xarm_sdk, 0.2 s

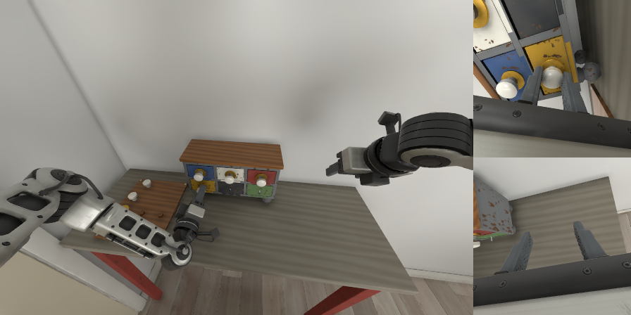R 471 -216 236, 56 2 -83, 5 -100 0, 62. L 475 199 78, 100 4 0, -2 50 -87, 29. Base. Camera 125 14 527, 78 12 -62, 16 -99 0
right.set_servo_cartesian([471.4, -215.8, 235.9, 179.8, -34.4, 2.7])
right.set_gripper_position(483)
left.set_servo_cartesian([474.9, 198.9, 78.5, -90.1, 29.9, -87.6])
left.set_gripper_position(222)
base.move(0.0, 0.0, 0.0)

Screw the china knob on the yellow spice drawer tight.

right.set_servo_cartesian([471.6, -215.9, 235.8, 179.8, -34.4, 2.7])
left.set_gripper_position(299)
